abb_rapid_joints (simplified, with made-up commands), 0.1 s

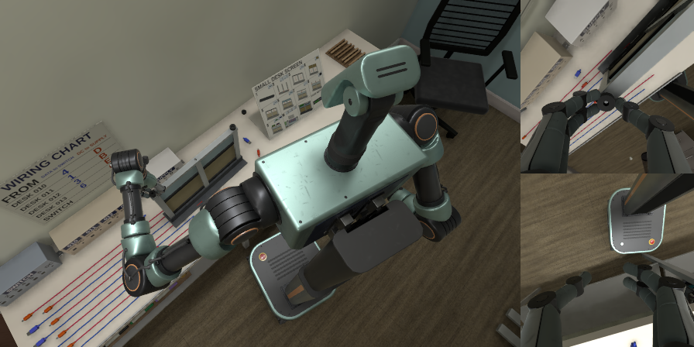R joints -49 9 120 9 -74 -85, 130 -256 84, -5 4 -100, 2 100 4, 45, tips 0 -31 145, 12 30 146, -12 30 146. L joints 0 51 110 52 -102 74, 412 432 294, 2 2 -100, -52 -85 -3, 19, tips 0 19 146, 12 -18 147, -12 -18 147. Torso joints 878. Base. Camera -123 280 1271, 38 -21 -90, -48 -88 0
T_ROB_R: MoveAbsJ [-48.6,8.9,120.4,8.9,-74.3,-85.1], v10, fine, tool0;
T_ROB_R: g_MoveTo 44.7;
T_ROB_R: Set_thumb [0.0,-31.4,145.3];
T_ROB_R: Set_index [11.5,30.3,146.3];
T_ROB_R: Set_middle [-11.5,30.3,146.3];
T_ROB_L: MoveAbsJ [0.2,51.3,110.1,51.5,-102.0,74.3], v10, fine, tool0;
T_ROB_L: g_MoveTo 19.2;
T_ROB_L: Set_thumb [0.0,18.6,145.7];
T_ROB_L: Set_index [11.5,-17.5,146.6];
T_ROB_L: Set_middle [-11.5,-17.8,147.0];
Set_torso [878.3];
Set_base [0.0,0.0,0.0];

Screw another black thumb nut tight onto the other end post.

T_ROB_R: g_MoveTo 44.9;
T_ROB_R: Set_thumb [0.0,-31.7,145.3];
T_ROB_R: Set_index [11.5,30.6,146.3];
T_ROB_R: Set_middle [-11.5,30.6,146.3];
T_ROB_L: MoveAbsJ [0.3,51.4,110.1,51.7,-102.1,73.8], v10, fine, tool0;
T_ROB_L: g_MoveTo 1.8;
T_ROB_L: Set_thumb [0.0,12.6,143.7];
T_ROB_L: Set_index [11.5,-13.5,145.5];
T_ROB_L: Set_middle [-11.5,-11.8,145.0];
